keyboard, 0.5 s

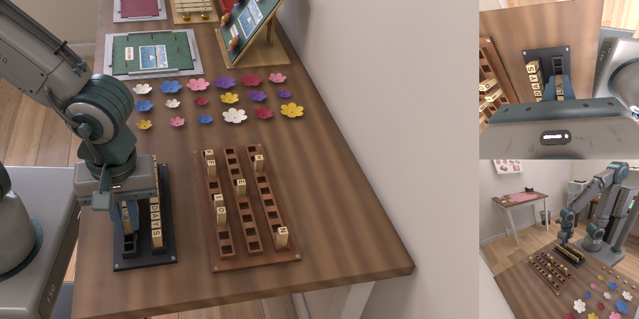R -166 564 458, 1 100 0, -98 1 -18, 13. Camera 611, 2 68 73, 100 -3 0

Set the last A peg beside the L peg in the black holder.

> f4 z15
